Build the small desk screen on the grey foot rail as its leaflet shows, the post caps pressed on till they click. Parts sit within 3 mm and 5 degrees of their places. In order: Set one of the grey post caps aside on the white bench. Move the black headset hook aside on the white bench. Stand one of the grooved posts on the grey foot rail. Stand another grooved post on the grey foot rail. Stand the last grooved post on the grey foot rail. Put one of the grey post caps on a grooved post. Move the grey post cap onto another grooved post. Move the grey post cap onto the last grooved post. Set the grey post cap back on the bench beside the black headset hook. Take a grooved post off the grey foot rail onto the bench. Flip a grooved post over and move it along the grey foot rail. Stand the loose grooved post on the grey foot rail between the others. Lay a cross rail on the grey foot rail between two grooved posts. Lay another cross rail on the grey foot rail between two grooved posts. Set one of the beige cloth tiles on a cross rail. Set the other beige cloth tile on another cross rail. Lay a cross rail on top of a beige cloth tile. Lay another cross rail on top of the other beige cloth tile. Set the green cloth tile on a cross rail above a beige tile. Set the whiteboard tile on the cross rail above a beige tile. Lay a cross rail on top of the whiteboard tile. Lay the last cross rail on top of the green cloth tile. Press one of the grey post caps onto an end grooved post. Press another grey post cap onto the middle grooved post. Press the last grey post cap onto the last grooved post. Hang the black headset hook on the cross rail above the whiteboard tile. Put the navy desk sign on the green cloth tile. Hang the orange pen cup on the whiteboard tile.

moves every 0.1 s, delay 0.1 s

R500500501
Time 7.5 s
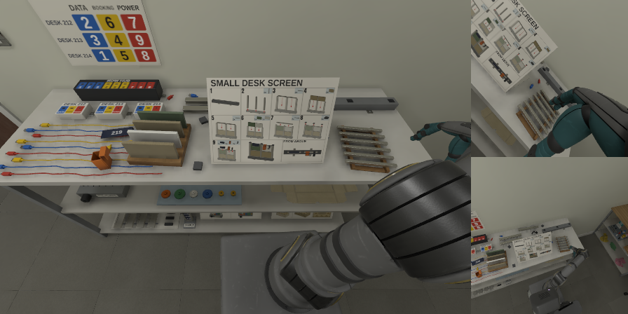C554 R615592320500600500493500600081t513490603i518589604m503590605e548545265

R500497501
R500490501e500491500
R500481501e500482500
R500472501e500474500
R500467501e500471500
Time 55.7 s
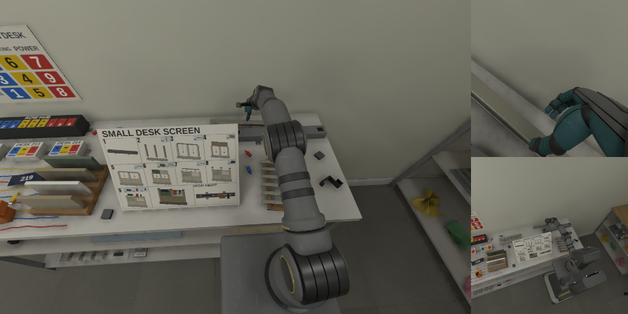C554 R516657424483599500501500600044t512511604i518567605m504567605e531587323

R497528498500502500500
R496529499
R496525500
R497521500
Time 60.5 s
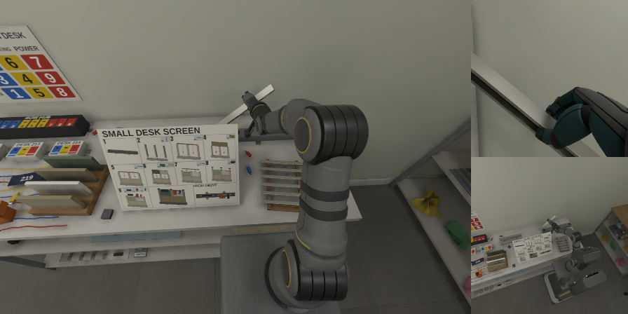C554 R518627409515564575442444559014t513526604i517553605m504553605e540558302

R503483486519488487500
R503484486519488486500
R502485486519489486500
R502487486520489486500
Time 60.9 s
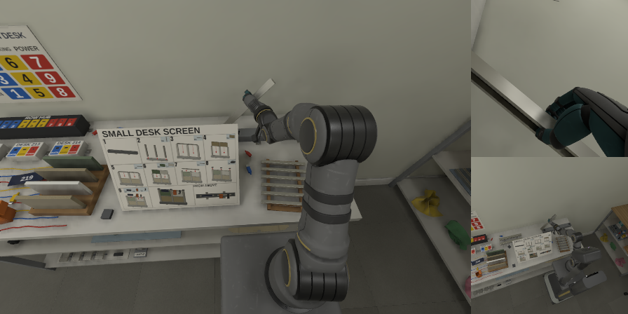C554 R518621405513545588427444539014t513526604i517553605m504553605e541556301

R501488486520489487500
R501490486520488487500
R500493485520488487500
R500495485520489486500
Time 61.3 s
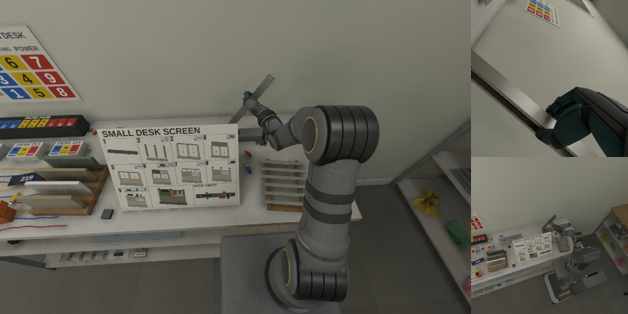C554 R518617401506523597416449518014t513526604i517553605m504553605e542557302

R499498485520489486500
R498500485520489486500
R496503484519489487500
R496504485519489487500
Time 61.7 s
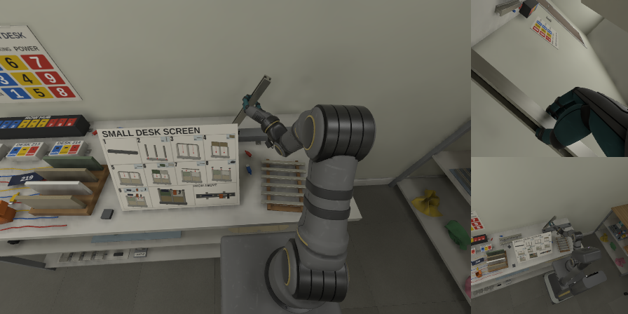C554 R517616396497502600408461498014t513526604i517553605m504553605e543559305

R495506486517490488500
R496506488515491490500
R497505492
hold
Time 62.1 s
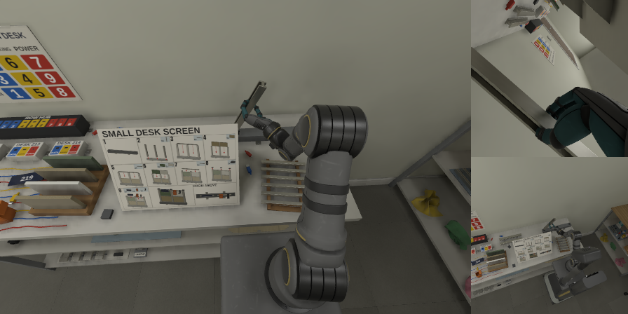C554 R516618393487488598405472484014t513526604i517553605m504553605e544562307

R500501499502499499500
hold
Rt499516495i500488496m500490496
R500499500
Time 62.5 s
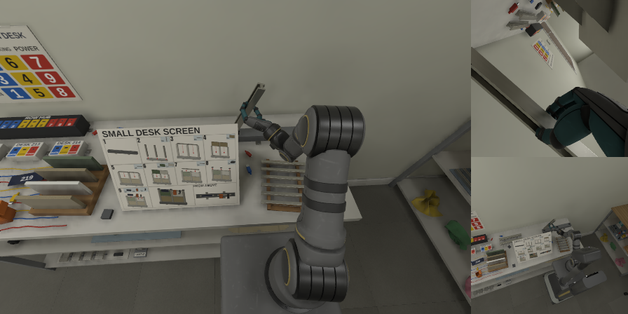C554 R515618392485485598405474482014t513526604i517553605m504553605e544563309

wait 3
R500499500
hold
hold
R501508500501500500500
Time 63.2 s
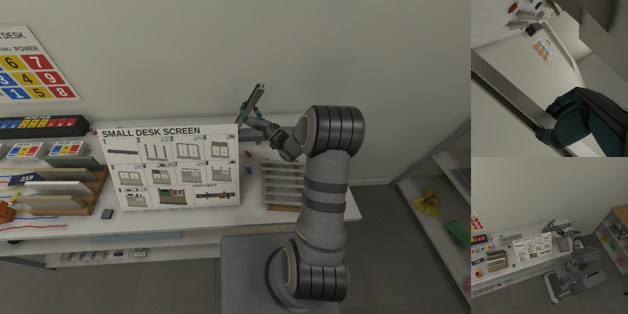C554 R515618392485485598405474482014t512526604i517553605m503553605e544563309

R502516500502501501500
R502519500
R502517500501501500500
R501511500498500497500
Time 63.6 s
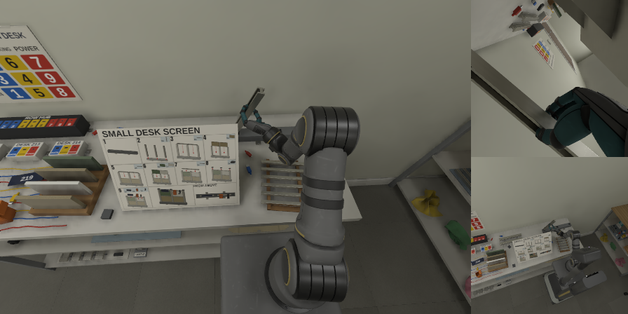C554 R515623392486483598405474482014t512526604i517553605m503553605e544567312

R500506500495500495500
R498502502494500493500
R496499504493500493500
R494497506494500493500
